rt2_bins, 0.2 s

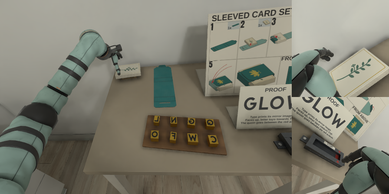R 449 -336 97, 0 0 -100, 100 0 0, 60, tips 13 -10 103, 13 89 104, 5 36 63. L 711 388 74, 11 -23 -97, -90 -44 0, 81, tips 13 31 89, 18 -110 90, 3 -111 91. Base. Head 22 30. Camera 225 33 439, 63 32 -70, 36 -93 -10

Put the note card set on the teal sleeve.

0 128 128 128 128 128 128 62 128 128 128 128 128 128 128 128 128 131 127 127 128 128 128 0 128 123 133 128 133 132 128 134 133 128 128 128 128 128
